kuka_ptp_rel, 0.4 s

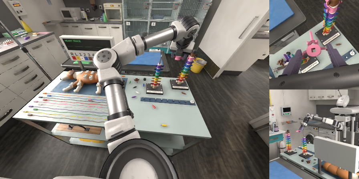R joints -30 110 76 92 93 77 -44, 833 -220 332, 52 -23 -82, -39 -92 1, 60. Torso joints 636. Base. Camera 250 8 608, 69 7 -72, 10 -100 0

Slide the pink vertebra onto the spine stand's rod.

PTP_REL {A1 2.02, A2 -0.05, A3 -2.20, A4 -6.65, A5 7.18, A6 10.79, A7 -11.56}
GRIP(49.6)
